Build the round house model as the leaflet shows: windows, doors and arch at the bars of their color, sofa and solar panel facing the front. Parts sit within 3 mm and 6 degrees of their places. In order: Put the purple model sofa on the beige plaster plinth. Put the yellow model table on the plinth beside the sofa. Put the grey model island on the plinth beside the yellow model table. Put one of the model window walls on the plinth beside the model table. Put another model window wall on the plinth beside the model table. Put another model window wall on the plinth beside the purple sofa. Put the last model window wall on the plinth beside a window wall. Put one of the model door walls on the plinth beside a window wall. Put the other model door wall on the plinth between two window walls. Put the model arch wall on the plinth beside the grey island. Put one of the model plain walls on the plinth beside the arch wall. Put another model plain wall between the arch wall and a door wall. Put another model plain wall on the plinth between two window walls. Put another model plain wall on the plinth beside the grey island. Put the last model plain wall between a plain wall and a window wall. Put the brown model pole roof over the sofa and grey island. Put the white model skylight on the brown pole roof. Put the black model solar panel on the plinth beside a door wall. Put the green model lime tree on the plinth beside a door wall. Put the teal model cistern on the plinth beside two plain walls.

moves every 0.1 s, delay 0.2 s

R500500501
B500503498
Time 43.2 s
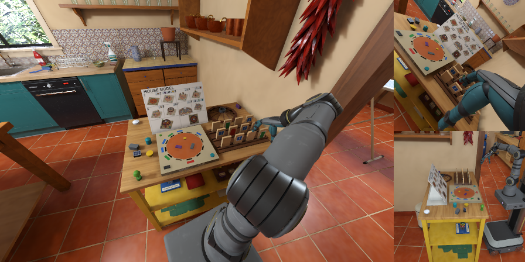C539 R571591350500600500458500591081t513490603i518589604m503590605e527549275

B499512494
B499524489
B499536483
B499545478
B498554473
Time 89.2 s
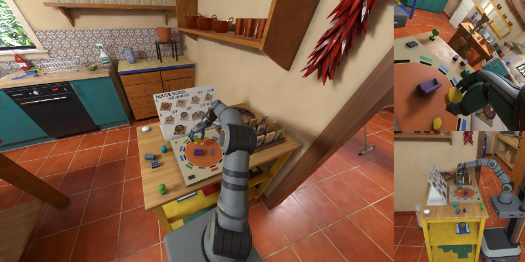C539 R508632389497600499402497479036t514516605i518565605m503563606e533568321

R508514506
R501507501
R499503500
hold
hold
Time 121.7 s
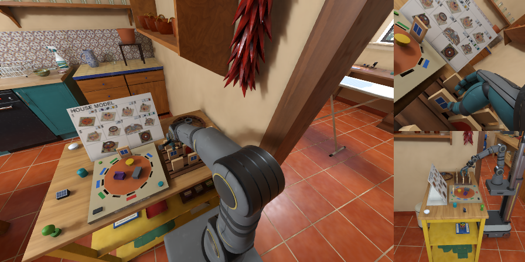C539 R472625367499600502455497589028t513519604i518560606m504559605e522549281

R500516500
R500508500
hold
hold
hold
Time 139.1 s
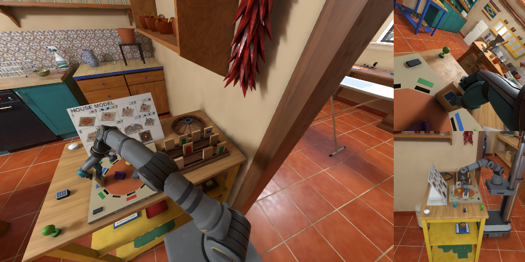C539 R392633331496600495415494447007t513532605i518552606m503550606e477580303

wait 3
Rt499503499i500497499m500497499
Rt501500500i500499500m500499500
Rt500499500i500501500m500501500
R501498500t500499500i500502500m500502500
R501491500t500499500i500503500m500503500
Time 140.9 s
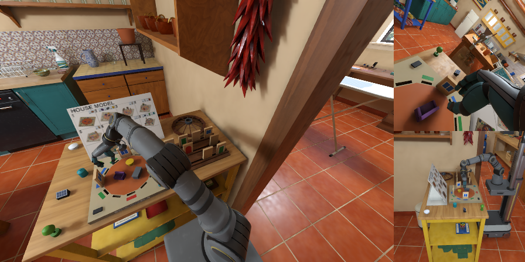C539 R410620342495600497405494468028t513519604i518560606m504560605e491563299

R556501534500520499500
R556501535500520499500
R555501535500520499500
R556501535500520499500
R556500534500520499500
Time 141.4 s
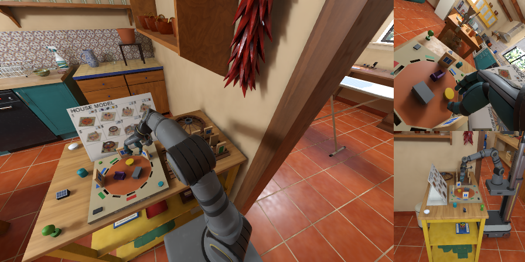C539 R435621358495600498400495499029t513519604i518560606m504560605e503556296

R556500535500520499500e512496498
R555501534500520499500
R555501534500520499500
R556501534500520499500
R556501535500520499500
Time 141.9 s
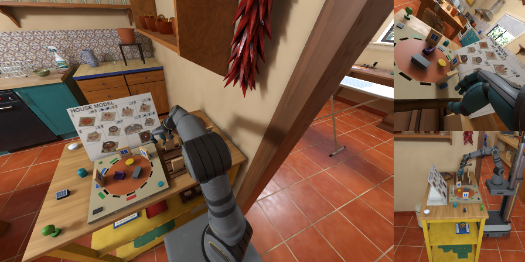C539 R461621373495600500405495530029t513519604i518560606m504560605e509554296

R556501535500521499500
R555501535500521499500
R555501535501520499500
R555502535500520499500
R556501535500520499500e499509519
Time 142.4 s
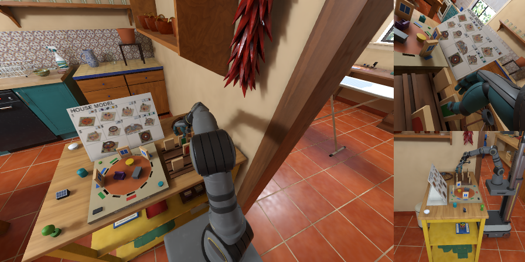C539 R484622387496600501418496557029t513519604i518560606m504560605e511555299

R556501534500520499500e498511521
R554501533501520499500
R551501531501519499500
R545501528501517499500
R532501520500512500500
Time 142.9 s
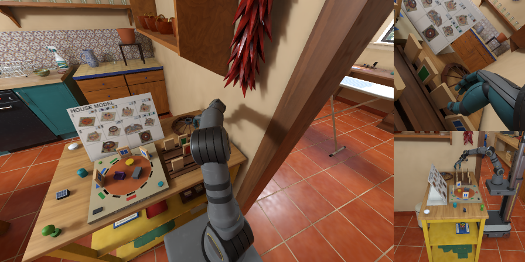C539 R511622404498600502442497581029t513519604i518560606m504560605e512560310

R519500512500507500500
R508500506
R503500502
hold
hold
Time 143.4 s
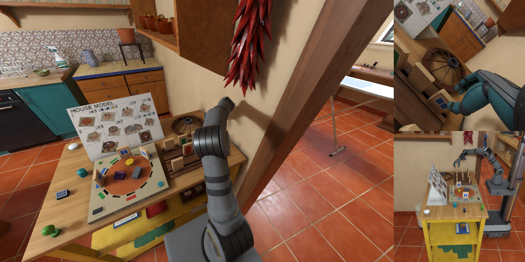C539 R522623410498600502454498589029t513519604i518560606m504560605e513563315

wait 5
R500500500
hold
R499500500
hold
hold
hold
R500507501
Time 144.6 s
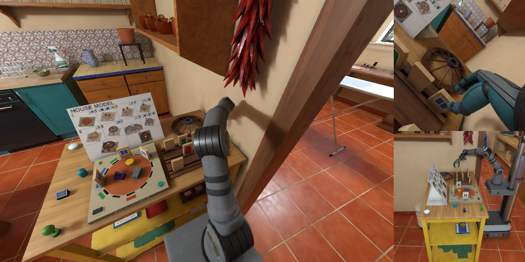C539 R522623410498600502454497589029t513519604i518560606m504560605e513563315

R500515501
R500524501501501500500
R499527500
R500523500
R500516500
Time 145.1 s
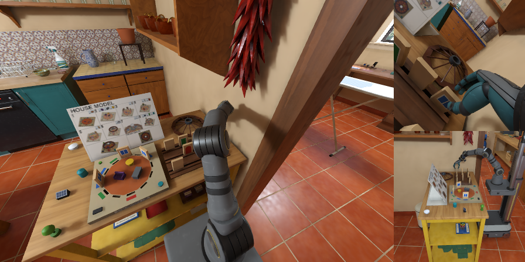C539 R522629411498600503454497589029t513519604i518560606m504560605e513564315

R500508500
R500503500
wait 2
Rt500505501i500496501m499496501
Rt500506501i501496501
Rt500507500m500495500
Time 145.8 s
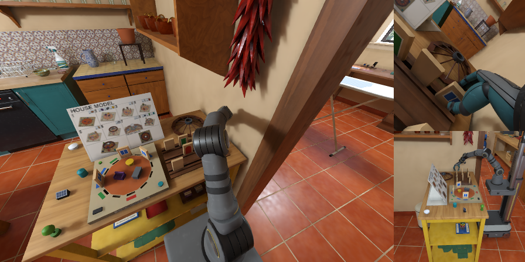C539 R522634411499600503455497589029t513519604i518560606m504560605e513565317

Rt500509499i500494499m500494499
Rt501510499i500493499m500494499
Rt501509499i499493499m500494499
Rt501507499i499494499m500494499
Rt501511497i499492497m501494498
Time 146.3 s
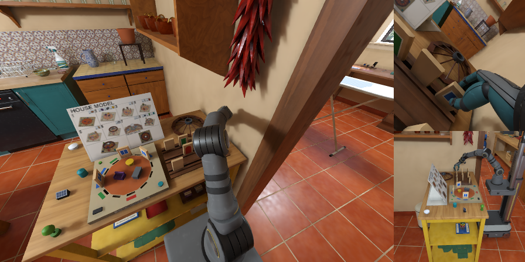C539 R522634411499600503455497589010t513530605i519552606m503552605e513565317

Rt501513496m501494498
Rt500513496i500493498
hold
Rt499513496
Rt499514496
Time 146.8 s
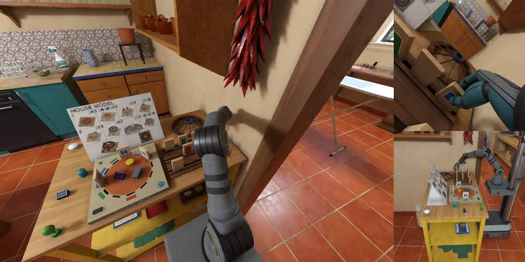C539 R522634411499600503455497589008t514530605i518551606m504550605e513565317

R500499500
R500491500
R499482501
R495475502
R487473504
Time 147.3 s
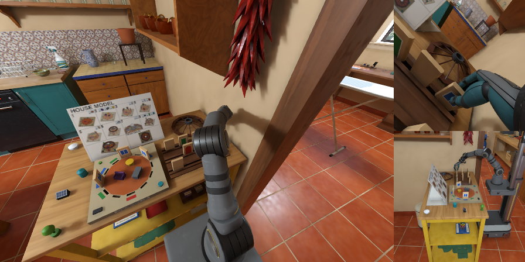C539 R522633410498600503455497589007t513531605i519551606m504551606e513565316

R471474509e487503498
R455477514
R444481516
R440483517
R439485513500499500500
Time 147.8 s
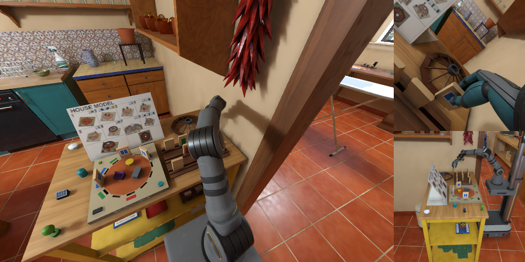C539 R508620415499600503455497589007t513531605i519551606m504551606e508566316

R437488508
R436490500500497500500
R437492493500497500500
R439495485500496500500
R441497478501495500500e478500484
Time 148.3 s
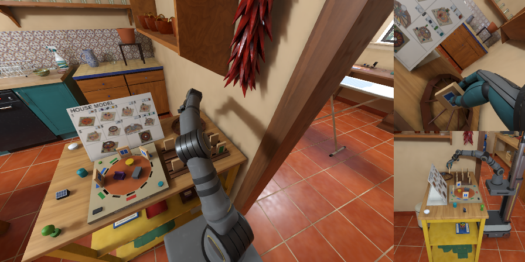C539 R479615418499600502452498588007t513531605i519551606m504551606e499571317

R442499473501493501500e479497481
R444499469500492501500
R445497468499491500500
R445495468500490500500
R445493468500488500500
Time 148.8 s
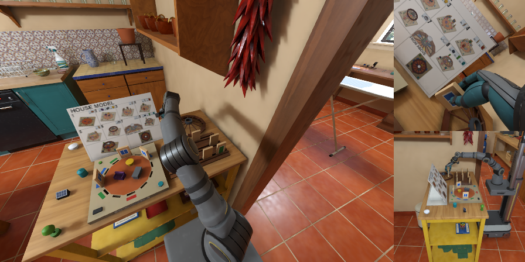C539 R455615407498600503444497583007t513531605i519551606m504551606e492571311

R445490469500486501500
R445488469499484500500
R446487469499483500500
R447488467500482500500
R449489465500481501500
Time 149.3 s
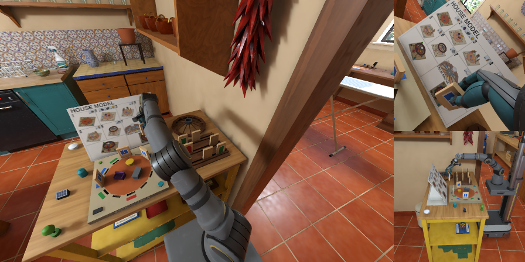C539 R430611393498600502428497570007t513531605i519551606m504551606e487571306

R451493461500480501500
R454496457499479500500
R458500453499478500500
R461503450499478500500
R464508448500478501500e486504486
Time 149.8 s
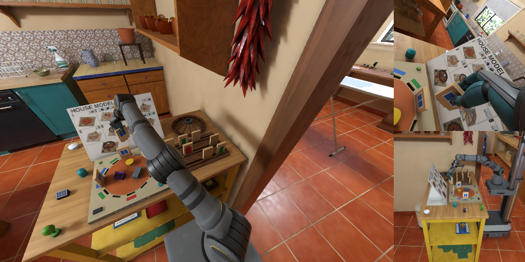C539 R405608374498600501409498542007t513531605i519551606m504551606e481578308

R467513448500478501500
R471523452499480501500
R475532458499482500500
R483541470499488500500
R490543481500493500500
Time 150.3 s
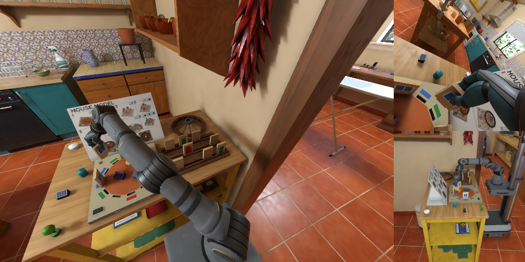C539 R389616351498600500401498510007t513531605i519551606m504551606e476580301

R496534492500497500500
R500522497
R501510500
hold
hold
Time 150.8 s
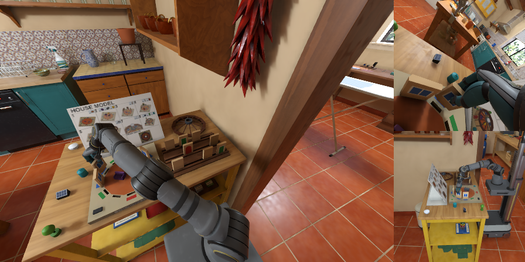C539 R387630346498600500400498503007t513531605i519551606m504551606e474581298

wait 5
R501499501
hold
R502499501
hold
hold
hold
R505499500500500499500
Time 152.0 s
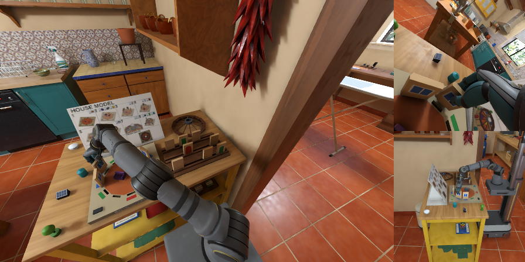C539 R387630346498600500400498504007t513531605i519551606m504551606e474581299

R508499499501501498500
R509499499
R507500499
R504503500500500499500
R502505500
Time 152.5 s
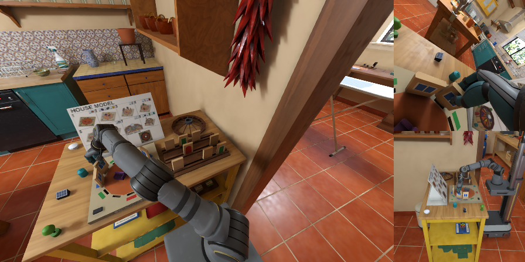C539 R389630346500600501400500504007t513531605i519551606m504551606e475579297

R501508500
R501509501
hold
hold
hold
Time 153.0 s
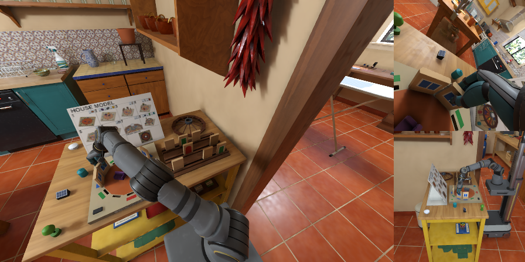C539 R389633346501600501400501504007t513531605i519551606m504551606e475579297

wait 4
Rt499503499i500496499m500497499
Rt500499500i500499500m500499500
Ri500501500m500501500
R501499501t500499500i500502500m500502500
R501491501t500499500i500503500m500503500
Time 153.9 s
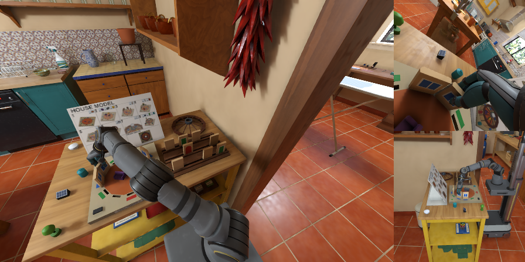C539 R389633346501600501400501504010t513529606i519551606m504551606e475579297

R501482500t500498500i500503500m500503500
R501474500t500491499i500507500m500508500
R505471502500502500500t500490499i499507499m500508499
R518469510500506500500t500492499i499505499m500505499
R534471518500511501500i499502499e517474489
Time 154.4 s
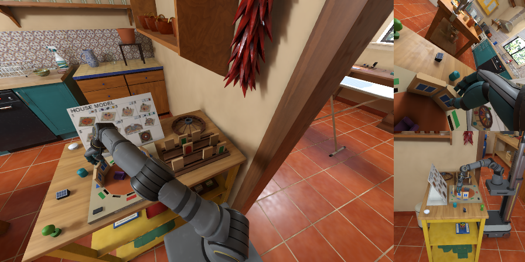C539 R390626346501600501400501505023t513523605i519558606m504558606e476577297

R548480525500515501500
R556491528500517501500
R559499530500519500500
R560502531500519500500
R560503531500519500500
